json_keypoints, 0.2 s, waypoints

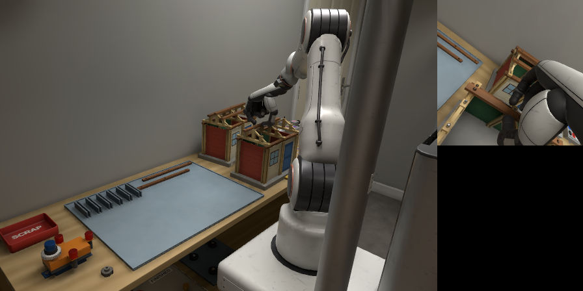R 533 -435 210, 0 1 -100, 100 3 0, 11, tips 24 44 155, 25 90 157, 9 62 105, -14 57 93, -30 56 84. Base. Camera -208 623 616, 63 -69 -36, -73 -68 4
{"arm": {"points": [532.7, -436.4, 329.9, 517.7, -435.6, 209.8, 548.3, -434.7, 209.9], "thumb": [24.1, 43.8, 154.9], "index": [24.9, 89.9, 156.8], "middle": [9.1, 61.5, 104.5], "ring": [-14.0, 57.1, 93.1], "little": [-30.4, 55.6, 84.0]}, "base": [0.0, 0.0, 0.000]}

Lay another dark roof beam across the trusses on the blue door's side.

{"arm": {"points": [537.5, -428.6, 345.2, 522.6, -427.9, 225.2, 553.2, -427.0, 225.2], "thumb": [24.2, 43.9, 154.9], "index": [24.9, 89.6, 156.8], "middle": [9.1, 61.7, 104.9], "ring": [-14.0, 57.2, 94.0], "little": [-30.2, 55.6, 83.7]}}
